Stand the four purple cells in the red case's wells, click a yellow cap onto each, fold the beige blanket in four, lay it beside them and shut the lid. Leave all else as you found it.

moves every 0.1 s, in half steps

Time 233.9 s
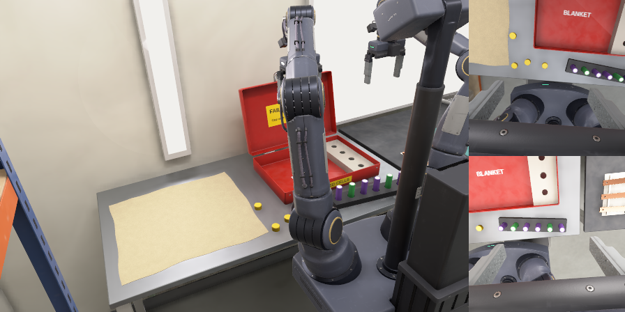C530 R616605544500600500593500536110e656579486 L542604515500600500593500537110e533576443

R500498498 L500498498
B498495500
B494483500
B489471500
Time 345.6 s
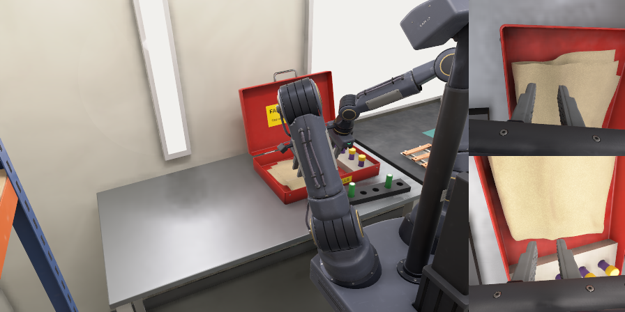C530 R579673547487594532467465588025e648581497 L544679529490596527472472592028e532580450

R469394546524500509500 L473426475489530500500
R466400553524500509500 L461436468489530500500
R462404558525500508500 L449448461489530500500
R460404564524498509500 L441458453489530500500
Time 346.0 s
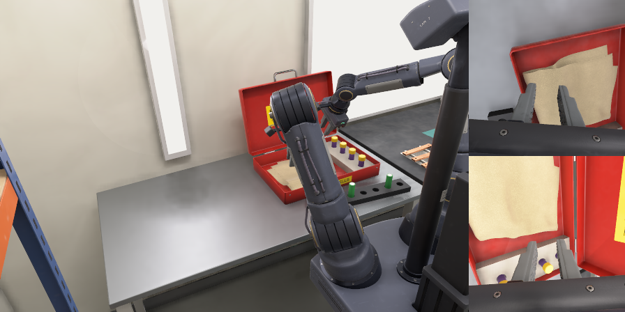C530 R572652558481586548469449580025e649580494 L536666523495598521492479598028e527579438

R459406566524498509500 L437468448490530503500
R459406566524500509500 L435476447490530503500
R459408561524500509500 L437480448489530500500
R458404563526500510500 L433480446489530500500
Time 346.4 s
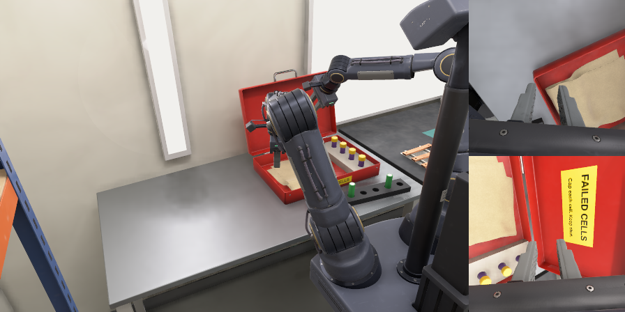C530 R563633572476576561473434570025e644581496 L522660512498599515514486598028e525579428

R461406562524500509500 L435480447489530502500
R461408567524500509500 L433480446490530503500
R459416572524500509500 L435480447490528503500
R456430581526500510500 L433480446489530502500
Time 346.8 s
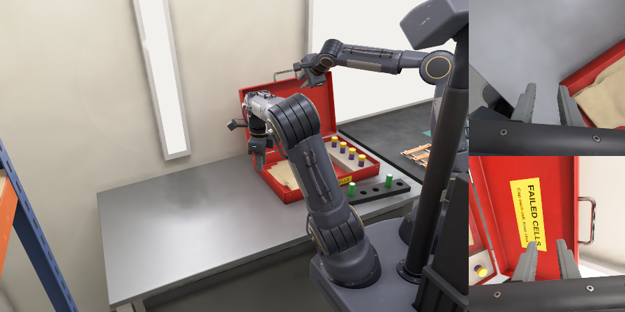C530 R554614586471563572477422558025e636584500 L508656501500600508535493594028e525579422

R451452593526500510500 L433480446489530502500
R458480593524500509500 L440482451489528500500
R466502577521500508500 L454484463491522501500
R480510552515500506500 L471488476496514500500
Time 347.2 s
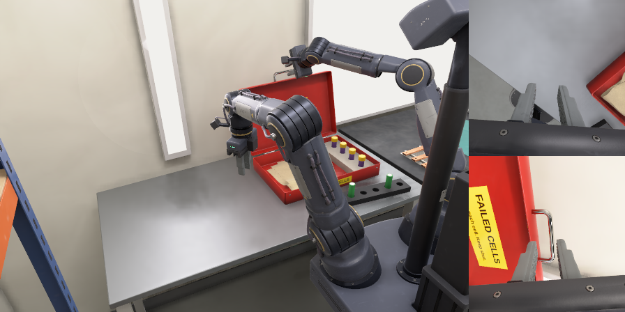C530 R545609604468548581482413545025e625591508 L495653492501600501552499585028e525580420

R493508523 L490494487
R502500505
L503500499499500502500
hold
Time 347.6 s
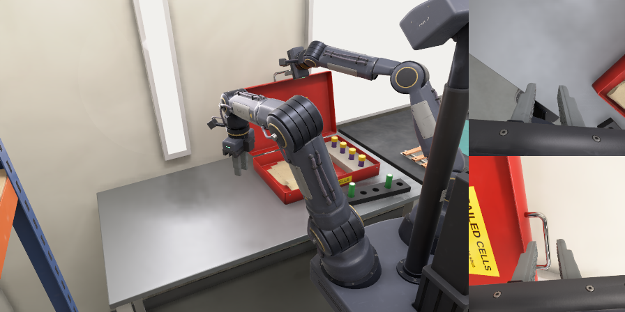C530 R544610607468546583483411542025e623592509 L494652490500600500554500584028e525580419

R501500498
L503498499
hold
L504496500
hold
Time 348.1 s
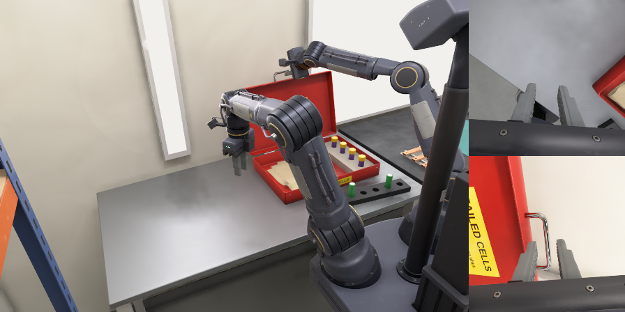C530 R543610607468546583483411542025e623592509 L494652490500600500554500584028e525580419

hold
hold
R496508516
R490518532
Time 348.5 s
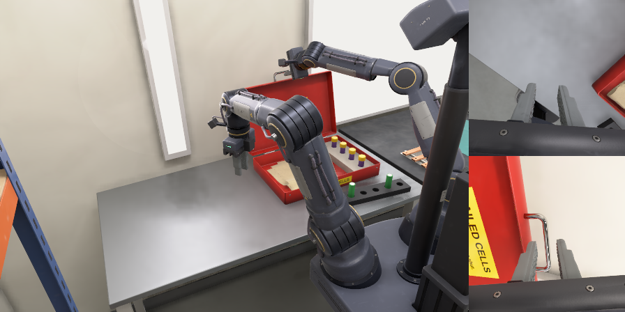C530 R543611609468546583483411542025e622593510 L494652490500600500554500584028e525579419

R486524542
R487520540
R490514531
R493510523500500500492
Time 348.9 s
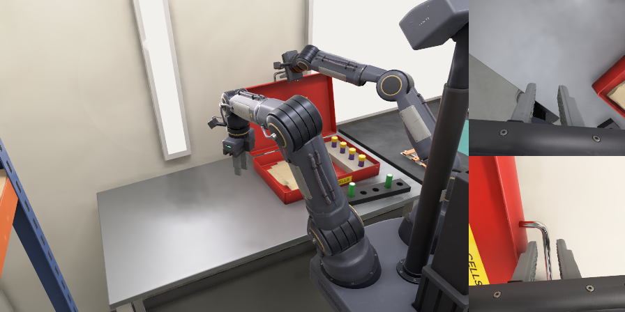C530 R540615617468546583483411543025e616600516 L494652490500600500554500584028e525580419

R497506514
R500504506502500501492
hold
hold
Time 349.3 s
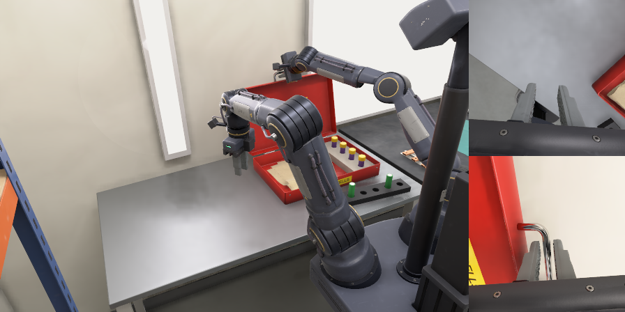C530 R539616619468545583483411542017e615602517 L494652490500600500554500584028e525580419

R503496497500500500493
hold
R503498499500500500493
R503498499
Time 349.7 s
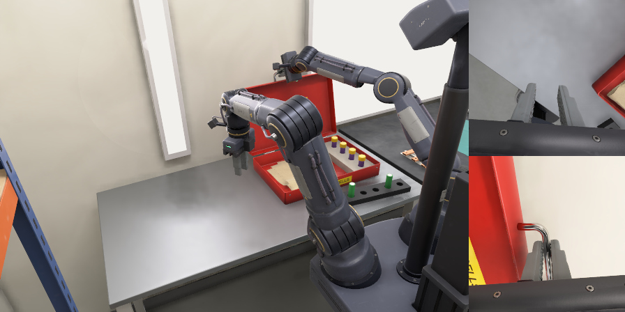C530 R539616619468546583483411542010e615602517 L494652490500600500554500584028e525580419

hold
hold
R503498499500500500497
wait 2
R505494491
R510492480498498499500
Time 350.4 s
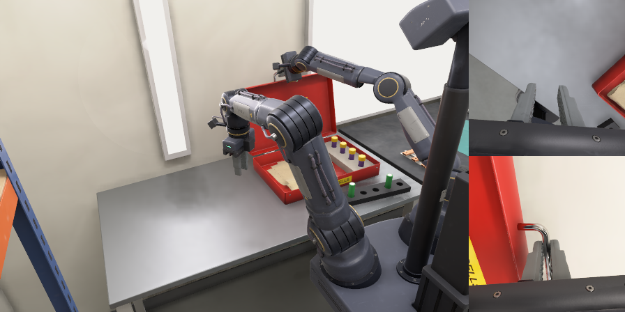C530 R539616619468546583483411543009e615602517 L494652490500600500554500584028e525580419

R516486463497498497500
R523484447495500496500
R531482426491500495500
R537482409490500494500
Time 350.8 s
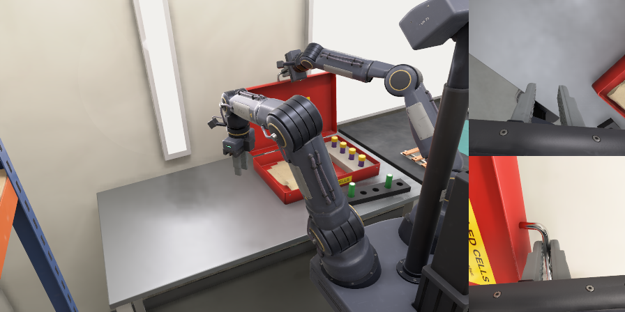C530 R543614608468550581482413547009e622594511 L494652490500600500554500584028e525579419

R541488400488500493500
R542494398488500493500
R542504398488500493500
R542510398488498493500
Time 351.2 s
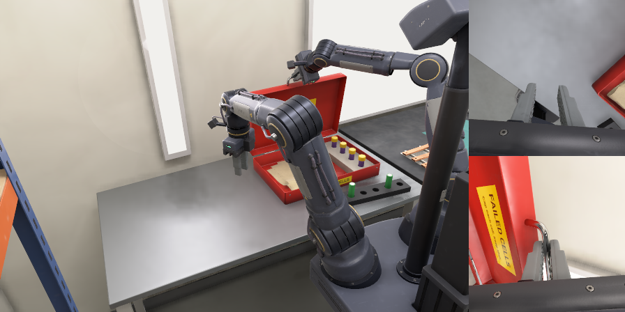C530 R551613588470558576479419554009e634584500 L494652490500600500554500584028e525580419

R541518400488498493500
R542526403488500493500
R541534404488500493500
R540542408486500492500
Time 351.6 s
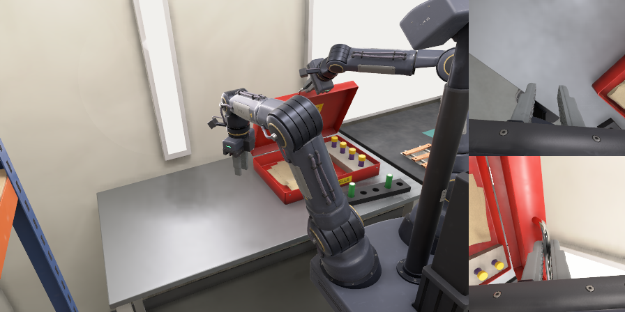C530 R559618568472565570476424561009e645579490 L494652490500600500554500584028e525580419

R538548412486500492500
R537554416488500493500
R536562419488500493500
R534568423486500492500
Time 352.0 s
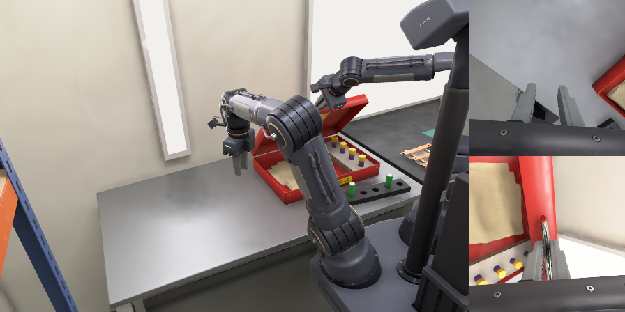C530 R566630550475573564473431568009e654577484 L494652490500600500554500584028e525580420

R532574429486500492500
R530576434488500493500
R528582438488500493500
R527586442486500492500
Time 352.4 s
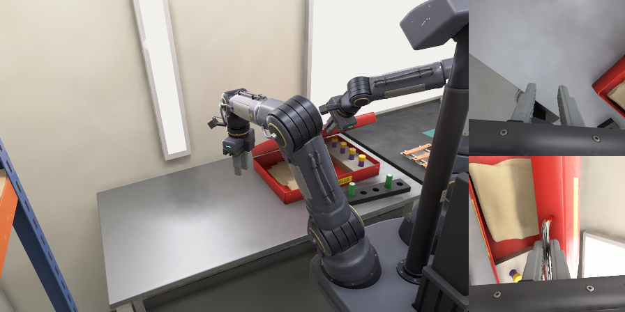C530 R572646535478579557471439574009e658577482 L494652490500600500554500584028e525580420

R524590449486500492500
R522594455487500495500
R519596462487500495500
R516598470488500493500
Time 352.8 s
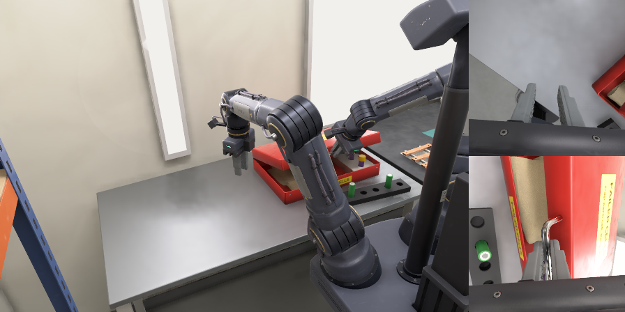C530 R576666525480585549468448579009e655577483 L494652490500600500554500584028e525580420

R513592477488502493500
R511582483490502494500
R508560490491500496500
R504538495494500498500
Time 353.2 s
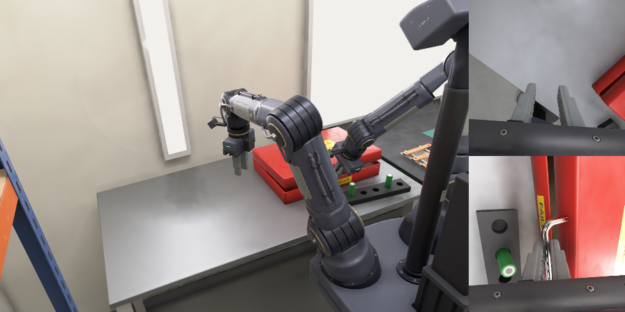C530 R578683521484589542466455583009e645578488 L494652490500600500554500584028e525580420

R503524497496502499500
R503518499
R503508499498500499500
hold
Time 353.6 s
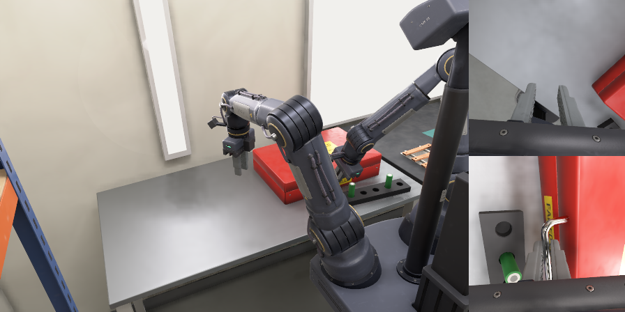C530 R578686521484590541466456583009e642579489 L494652490500600500554500584028e525579419

hold
R503498499500500500500
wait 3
R503498499500500500515
hold
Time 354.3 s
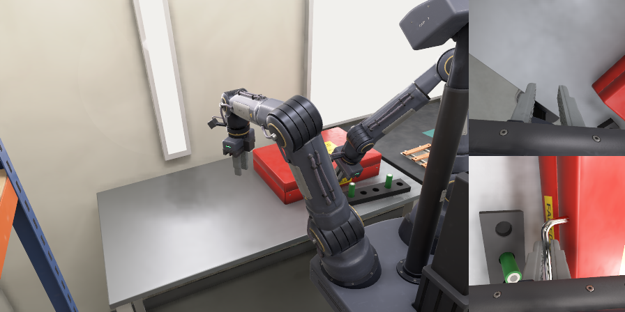C530 R578686521484590541466456583009e643579489 L494652490500600500554500584028e525580419

hold
hold
hold
R502486494
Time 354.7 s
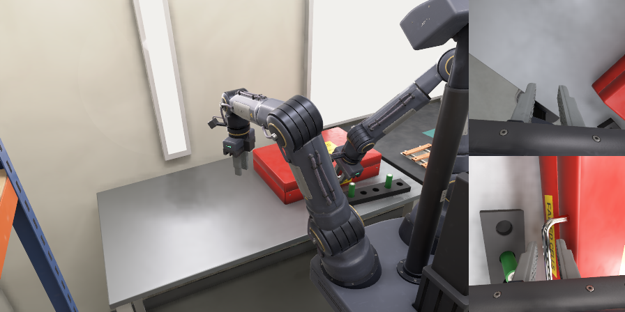C530 R578686521484590541466456583024e643579489 L494652490500600500554500584028e525580420

R506464485500502500500
R509436478
R510416474500500500540
R509406476500500500540
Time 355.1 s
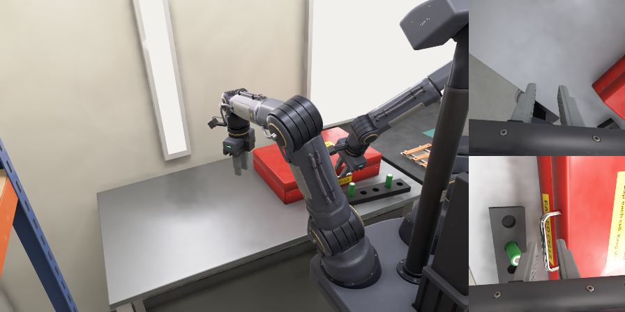C530 R580675517484590541467456583024e653577484 L494652490500600500554500584028e525580420

R508406479498500499540
R506416485498500499540
R505434491500500500539
R502462494
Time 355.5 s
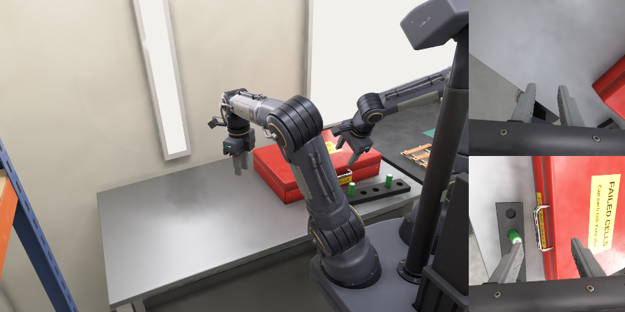C530 R581657514484590540466457584064e663577479 L494652490500600500554500584028e525580420

hold
R501498498
hold
hold
